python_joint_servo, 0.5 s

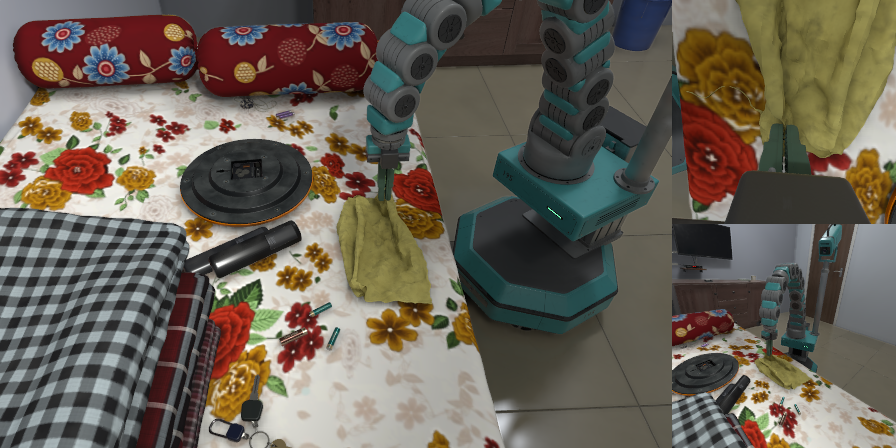R joints 0 8 4 23 -7 21 -63, 548 -27 47, 0 1 -100, 89 -45 0, 2. Torso joints 211. Camera 1035 641 771, -35 -62 -70, -87 49 -1
arm.servo_j([0.002, 0.131, 0.062, 0.408, -0.119, 0.371, -1.098])
arm.gripper.move(0.002)
torso.move(0.211)

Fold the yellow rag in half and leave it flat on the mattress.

arm.servo_j([-0.009, 0.147, 0.104, 0.408, -0.211, 0.357, -1.315])
arm.gripper.move(0.000)
